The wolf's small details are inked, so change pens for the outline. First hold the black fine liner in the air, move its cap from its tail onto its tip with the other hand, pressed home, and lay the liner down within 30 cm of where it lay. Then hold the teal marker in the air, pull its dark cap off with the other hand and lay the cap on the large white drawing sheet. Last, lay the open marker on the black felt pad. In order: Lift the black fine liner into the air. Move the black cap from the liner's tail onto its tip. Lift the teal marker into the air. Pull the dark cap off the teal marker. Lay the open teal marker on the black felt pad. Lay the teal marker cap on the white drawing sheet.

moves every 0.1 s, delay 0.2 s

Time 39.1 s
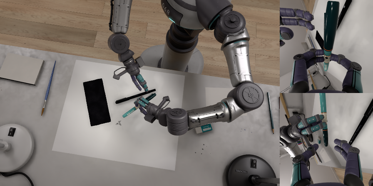C571 R505693321547560435465580549027t500480596i508519597m492519597e494643398 L499699310433558546535580451007t500511584i508493585m492493585e580676309

R510510488t500499500e504515490
R505504495t500500501
Rt500505499i500496499m500496499
R500500500t500510497i500492498m500492498
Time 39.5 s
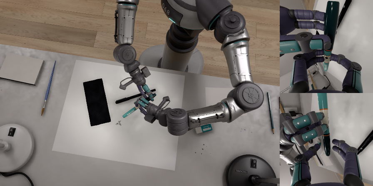C571 R509697316548560436467580550024t500482596i508517597m492517597e495649394 L499699310433558546535580451007t500511584i508493585m492493585e580676309

R500500500t500501500i500499500m500499500
Ri500502501m500502501
R500500501
hold
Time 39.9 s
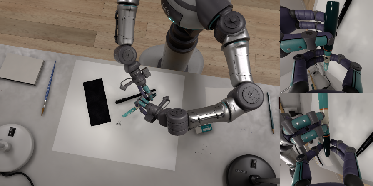C571 R509697316548560436467580550017t500486595i508514596m492514596e495649394 L499699310433558546535580451007t500511584i508493585m492493585e580676309

R500501501
hold
hold
R500499500i500499500m500499500
Rt500504500i500495500m500496500
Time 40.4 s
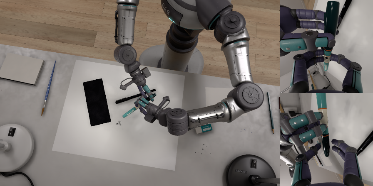C571 R509698316548560436467580550021t500484596i508516597m492516597e495649394 L499699310433558546535580451007t500511584i508493585m492493585e580676309

Rm500495500
Rt500505500i500495500m500495500
Rt500505500i500494500m500495500
Rt500505500i500494500m500495500
Rt500501500i500498500m500495500
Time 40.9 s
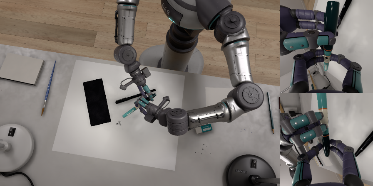C571 R509697316548560436467580550012t500488596i508511597m492511597e495649394 L499699310433558546535580451007t500511584i508493585m492493585e580676309

Rt500505498i500495498m500496498
Rt500513494i500489495m500491496
Rt500520489i500484492m500486493
Rt500520489i500484492m500485493
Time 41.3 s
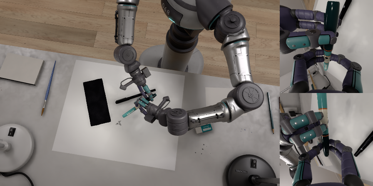C571 R509697316548560436467580550008t500489596i508509597m492509597e495649394 L499699310433558546535580451007t500511584i508493585m492493585e580676309

Rt500519489i500483491m500484492
hold
hold
Rt500521487i500481490m500482491e496501502 L499500500t500489493i500510494m500509494
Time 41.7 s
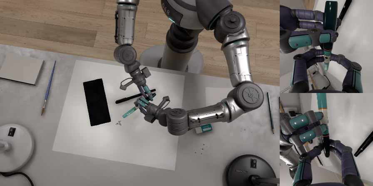C571 R509697316548560436467580550006t500491595i508508597m492508597e495649394 L499699310433558546535580451007t500511584i508492585m492493585e580676309

R501500501t500525482i500478487m500480488 Lt500485489i500514490m500513490
R502499502t500526481i500478487m500480488 L498500498t500484488i500514489
R503499503t500518487i500481488m500484490 L497500497i500517487m500514490
R505498505i500485491m500488494 L495500496
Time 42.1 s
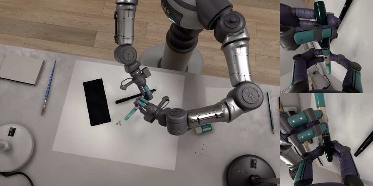C571 R509698316548560436467580550000t500502590i508500593m492499592e494649394 L498699310433558546535580451007t500510584i508490586m492493584e579676309

R507498507m500492497 L493501495
R509498507t500511492i500490495m500492496 L491501493
R509498507t500509494m500493496 L490501493
R506499505t500507497i500491497m500493497 L494500496
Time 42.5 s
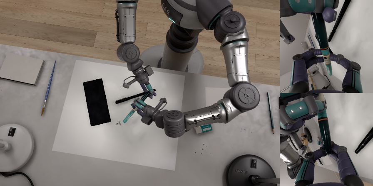C571 R512698319548560436467580550000t500508588i508495591m492494591e493647396 L495699308433558546535580451006t500510584i508491585m492493585e576676308

Rt500495506i500504504m500504504 L498499499
R501500501t500490507i500507505m500507505
Rt500491506i500507504
Rm500505503
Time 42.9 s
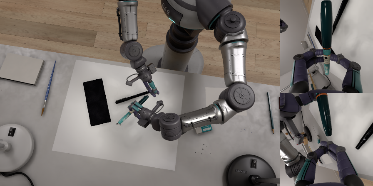C571 R514697320548560436467580550000t500505592i508497594m492496594e493646397 L494699306433558546535580451006t500510584i508492585m492493585e574676308

hold
hold
hold
hold
hold
Rt500493503
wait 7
Rt500493503
